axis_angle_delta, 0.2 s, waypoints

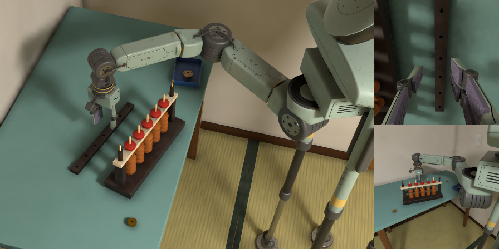R 771 -242 835, -1 1 -100, 76 -65 -1, 46. Base. Camera 886 1045 2300, -19 -63 -75, -98 21 7

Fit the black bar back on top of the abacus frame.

position: 0.6 -0.5 -1.7; rotation: -0.44 -0.89 0.10 0.6
